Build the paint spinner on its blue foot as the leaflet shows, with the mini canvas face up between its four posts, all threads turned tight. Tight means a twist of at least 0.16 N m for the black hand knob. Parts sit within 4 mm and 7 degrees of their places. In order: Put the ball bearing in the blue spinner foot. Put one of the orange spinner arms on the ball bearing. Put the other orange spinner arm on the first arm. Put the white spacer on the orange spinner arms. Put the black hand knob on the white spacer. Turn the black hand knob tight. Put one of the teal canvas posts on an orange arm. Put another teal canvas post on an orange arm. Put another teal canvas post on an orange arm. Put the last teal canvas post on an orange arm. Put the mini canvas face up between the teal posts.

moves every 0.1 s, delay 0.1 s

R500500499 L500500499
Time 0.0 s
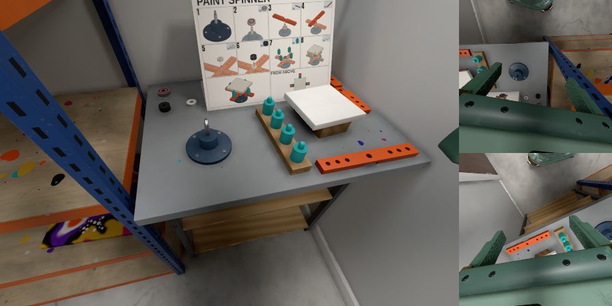C548 R556525273500600500400500505110e619503258 L468501289499600501400499505110e405477269

R500498499 L500498499
R500495499e500495497 L500495499e500495497
R500490498e500489495 L500490498e500490495
R500486498501500500500e500484493 L500486497501500500500e500485493
R500483498e499481491 L500482497e501482492
R500479499e499478491 L500479498e502479491
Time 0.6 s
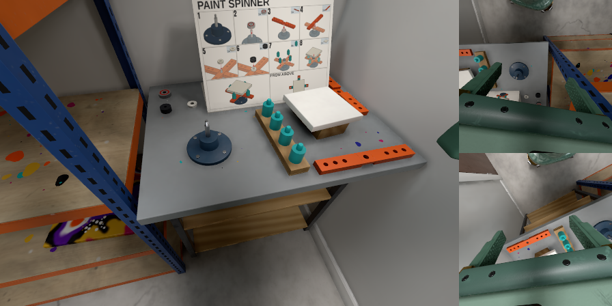C548 R556525274500600500400500504110e619503258 L468501290499600501400499504110e405477269

R500475499e498474490 L500476499e503476490
R500472499e497471489 L499472499e504473488
R500474498e497473490 L499473499e504474489
R500477499e498476492 L500477499e503476491
R500479500e498477492 L500479500e502477493
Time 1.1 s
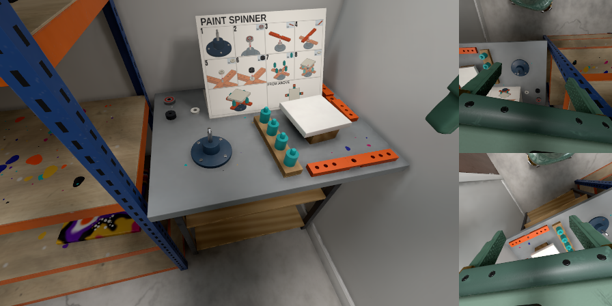C548 R556524279500600501400500505110e618499258 L468499295499600501400499504110e407474269

R500477500e498475492 L500477500e503476492
R500478499e498475492 L500477499e502477492
R500478499e498476492 L500478499e502477493
R500477500e498476493 L500478500e502477493
R500476500e498475493 L500476500e503476492
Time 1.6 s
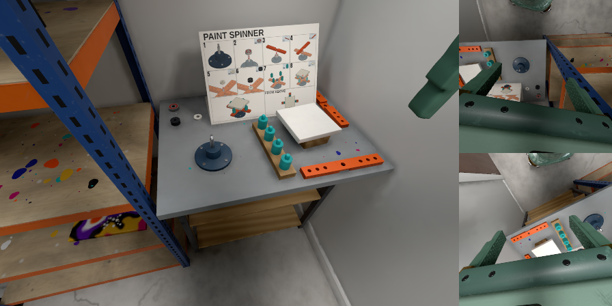C548 R557524286500600500400500505110e617500261 L468500301499600501400499505110e409475272

R500478499e498475493 L500477499e503477493
R500479499e498476493 L500479499e502478494
R500478500e498476494 L500479500e502477493
R500478500e498476494 L500479500e503474491
R500477500e498475494 L500477499e503471486
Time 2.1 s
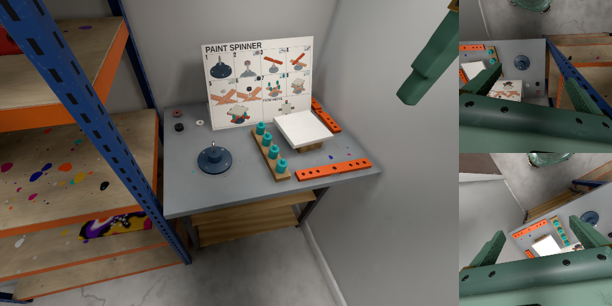C548 R557524291500600500400500505110e617499263 L468500307499600501400499505110e411475274

R500477499e498475494 L500475497501500500500e503470485
R500477499e498475494 L499473495e502471486
R500475500e497474494 L499470493502500500500e500472487
R500475501e497474495 L499469492502500500500e500473488
R500476500e497474495 L500469492502501500500e500474489
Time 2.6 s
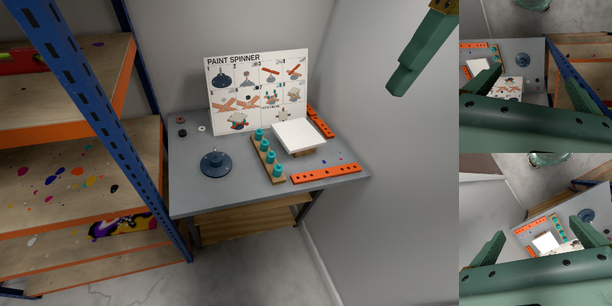C548 R557525296500600500400500505110e616499264 L468500310500600503400500504110e412472272

R500476499e497474495 L500470492502501500500e499474490
R500476500e497474495 L499470492e499474490
R500477500e498475496 L499471492501500500500e499475491
R500477500e498474496 L499471493501500500500e500474491
R500477500e497474496 L500471493e500474491
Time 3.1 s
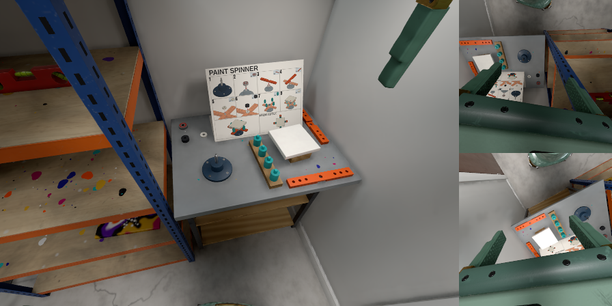C548 R557525300500600500400500505110e615498266 L469497310500600506400500504110e412471271

R500477500e498474496 L500472493501500501500e500475492
R500479500e498476497 L499475494501500501500e500476494
R500482500500500500500e499478498 L499479496e498478496
R500487500e499483498 L500484497501501500500e498484497
R500492500e499489499 L500490498e499490497
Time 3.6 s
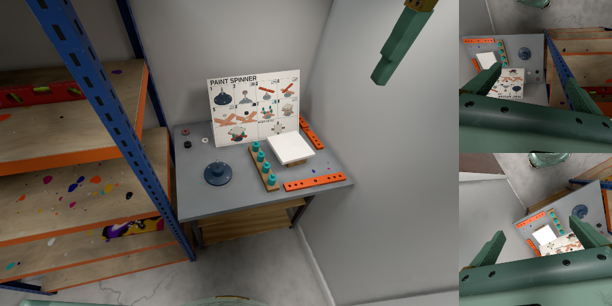C548 R557527304500600500400500505110e614498267 L468496310500600508400499504110e412471270

R500496501 L500495498500500500500
R500498500500500500500
R500499500
hold
hold
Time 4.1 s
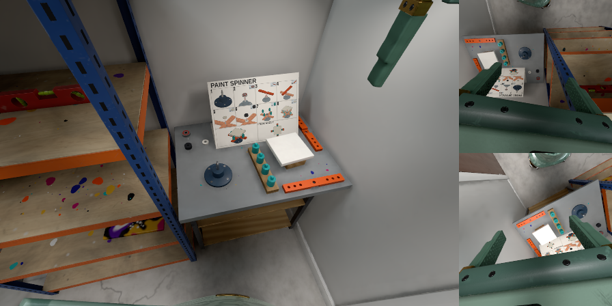C548 R558527304500600500400500505110e614498267 L469496310500600509400499504110e412470270

L495510498500499500500
L490522497499497499500
L483536495499496499500
L478545494499495499500
L477550493498494499500
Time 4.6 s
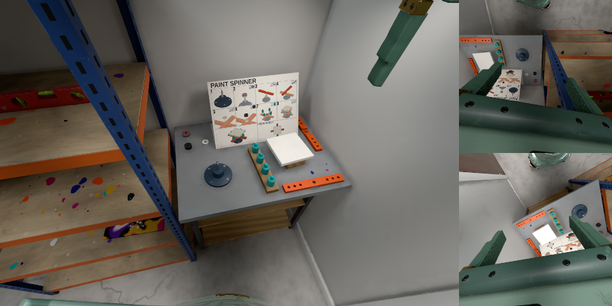C548 R558527304500600500400500505110e614497267 L464508308500600508400500500110e405475272

R500499499 L477551492498494499500
L477552492498494499500
L477553492498494499500
L476553493497494499500
L476552492497494499500e473530494
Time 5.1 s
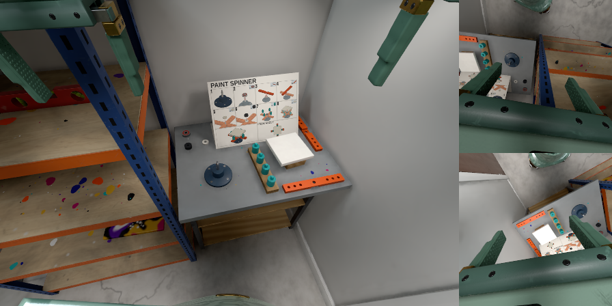C548 R558527304500600500400500505110e614497267 L453532305502600505400502490110e386491274

L476552492498494499500e474530491
L477552492498494499500e475532490
L477552492498494499500e477533489
L477552493498494499500
L477553492498494499500
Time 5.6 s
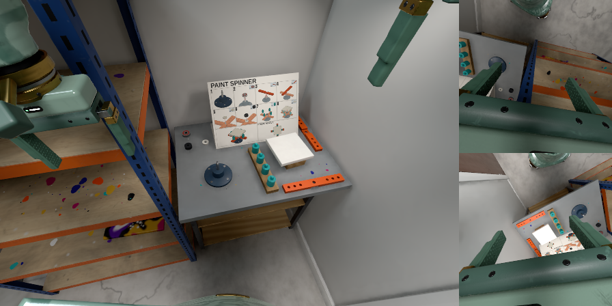C548 R558527304500600500400500505110e614498267 L439563301504600501402504478110e373508270

L477553492498494499500
L478553491499494500500
L479553490499494500500
L481553489498494499500
L483554487498494499500
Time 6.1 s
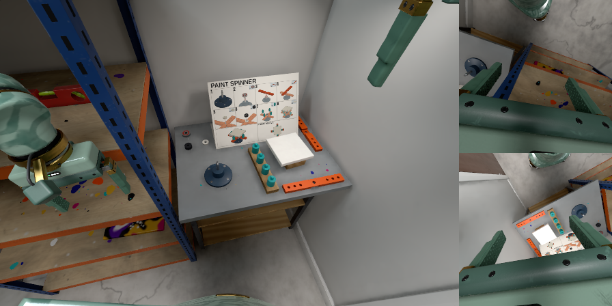C548 R558527304500600500400500505110e614498267 L428591297506600498405505468110e365525261

Re500500500 L485554486499493499500e494526484
L486554485499493500500e496524486
L488554485498493500500
L490554484498494499500
L492554482498493499500
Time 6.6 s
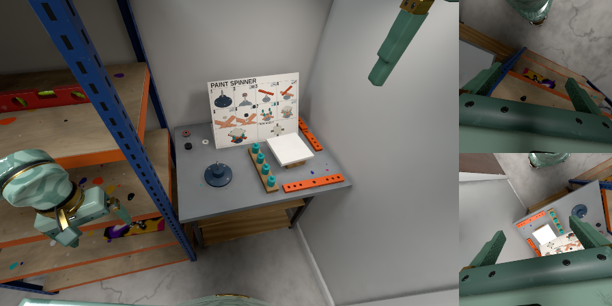C548 R558527304500600500400500505110e614497267 L422617291508600495410505458110e362537255

L494555481499491499500
L497554480499490499500e503520505
L499554479498490498500
L501553478498490498500
L502553478499490499500
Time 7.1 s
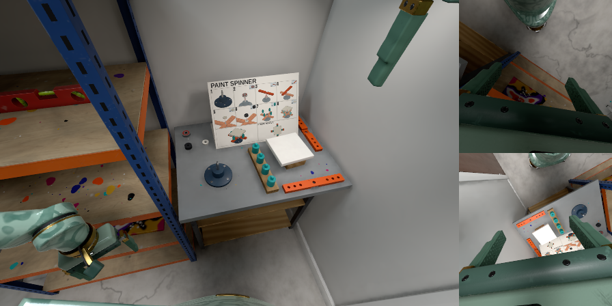C548 R558527304500600500400500505110e614497267 L420649280512599492418505442110e363546258

L504552477499490499500
L506552476498490498500
L508551474498490498500
L510550474498490499500
L511549474498490499500
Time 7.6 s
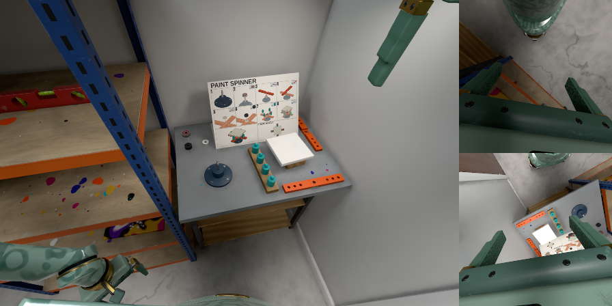C548 R558527304500600500400500505110e614497267 L423677268516598491431504428110e370563263

L512549473499490499500
L512549473499491499500
L512549473498491499500
L512549473498490498500
L513549473498490498500
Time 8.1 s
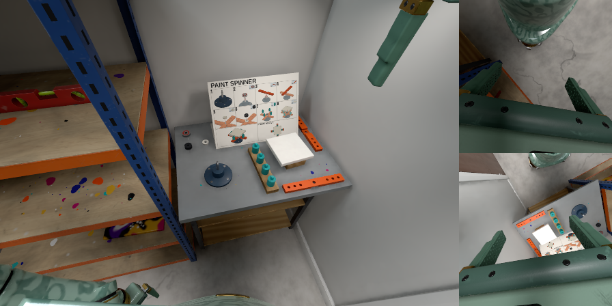C548 R558527304500600500400500505110e614498267 L429703254520598490444503417110e381584259

L512549472499490499500
L512549473499491499500
L510547473498491500500
L509542476498492500500
L506531482499494500500
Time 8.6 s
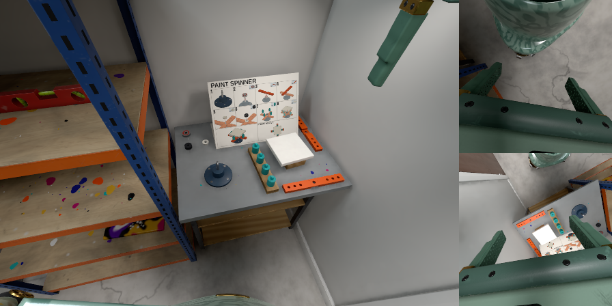C548 R558527304500600500400500505110e614498267 L435726241524597490458501409110e402603248

L504521492500496500500
L502511499
hold
hold
hold
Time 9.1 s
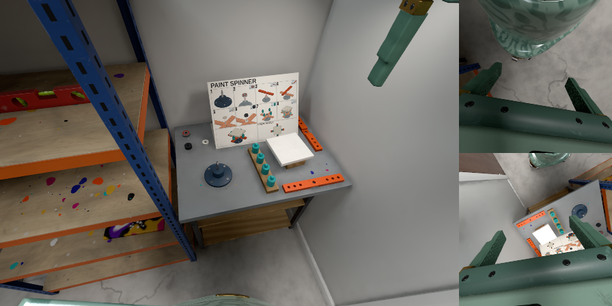C548 R558527304500600500400500505110e614497267 L438736236525596490464500407110e421611245

R499500500
R498502502500501501500
R494504507500502504500
R489508513500504507500
R483511518499505510500e498510511
R478515522499507513500e498514513
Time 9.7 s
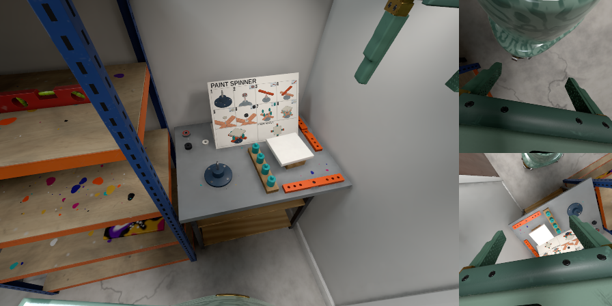C548 R554530308493600500401493509110e614500270 L438736236525596490464500407110e421611245

R472517526498510517500e498519516
R466519530497514521500e498526519
R462519533494518525500e498530519
R459519536491522528500e498535519
R457518539488525532500e498539518
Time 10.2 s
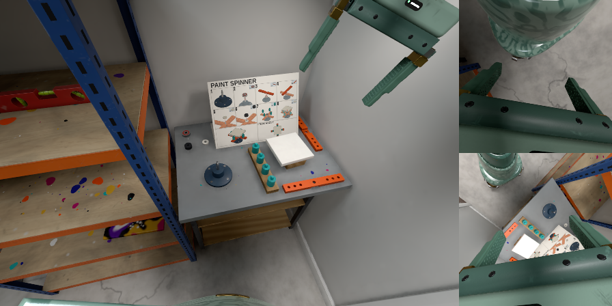C548 R538539323460591498413462533110e612510278 L438736236525596490464500407110e420611245

R458516542485529534500
R463515546480533536500
R470515551476536538500
R481516556473538539500
R494520559470539538500e497549500
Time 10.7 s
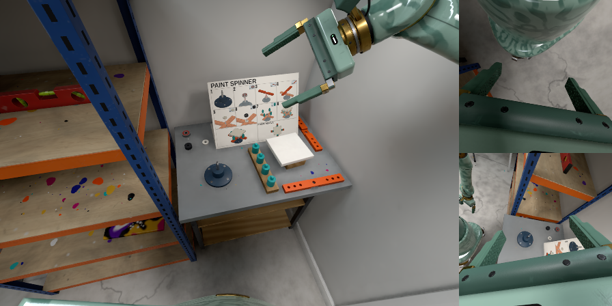C548 R520546344419558507468446578110e610533287 L438736236525596490464500407110e422611245

R507526561468540538500
R520534560467540537500
R532543555467539536500
R541550548469538533500
R546556539472536530500
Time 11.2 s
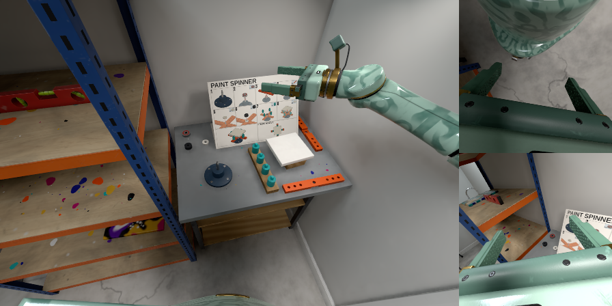C548 R527564377416513552554514583110e608557285 L438736236525596490464500407110e421611245

R548558530475533527500
R548558521478530524500
R544553512482526519500
R537545506486522515500
R528534502490517511500
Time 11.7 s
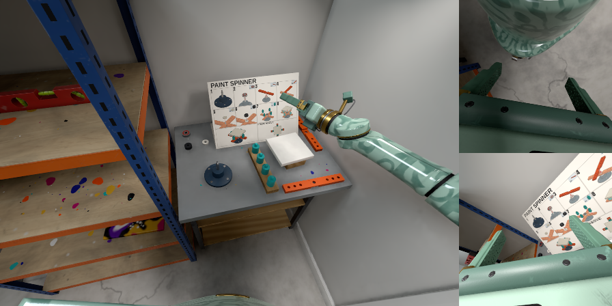C548 R548589389445511583568563537110e606573277 L438736236525596490464500407110e421611245

R518522500493511507500
R508510500
R503503500
hold
hold
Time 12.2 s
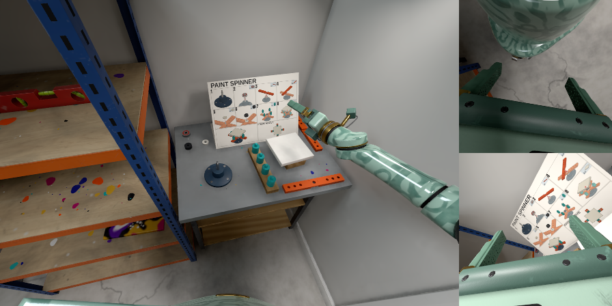C548 R557600390458515589565574519110e605578274 L438736236525596490464500407110e421611245

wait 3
R501498501499502503500
R504496502498506508500
R509493503497511516500
R516493503495516524500e496512493
R524494502493522531500e495514491
